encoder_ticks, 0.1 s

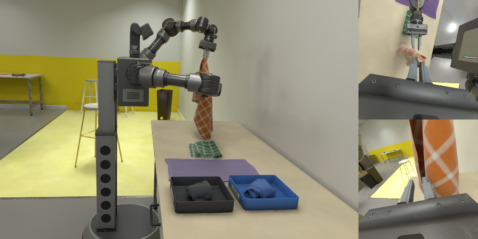R joints 87 28 -100 103 -1 25 -100, 477 80 1154, -20 97 -14, 98 21 0, 22. L joints 146 12 -136 73 -55 83 -111, 519 137 1361, -21 -37 -91, -98 4 21, 7. Torso joints 781. Base. Camera 56 -1819 1385, 15 96 -22, 99 -14 5
3039,2363,914,3225,2032,2334,914,22,3710,2187,498,2878,1422,2991,785,7,781,0,0,2048

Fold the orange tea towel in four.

3036,2339,919,3220,2031,2314,917,22,3710,2186,499,2878,1421,2991,786,5,781,0,0,2048
